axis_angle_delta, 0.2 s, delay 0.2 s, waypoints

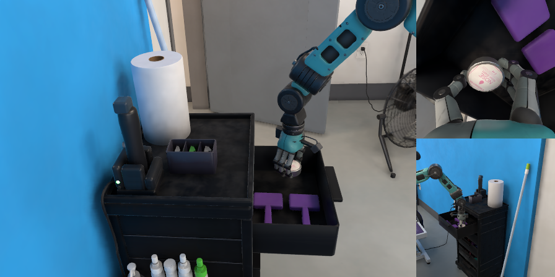R 536 178 735, 0 0 -100, -9 100 0, 54, tips 0 -35 121, 19 27 123, 0 34 123, -19 29 123. Camera -27 872 1380, 69 -50 -52, -62 -78 -7

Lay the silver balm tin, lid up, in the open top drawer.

position: 0.0 0.0 -4.4; rotation: -0.21 -0.98 -0.02 0.3; gripper: 4.0; thumb: 0.0 3.3 -1.1; index: 0.0 -2.0 -0.5; middle: 0.0 -1.9 -0.4; ring: 0.0 -2.1 -0.5
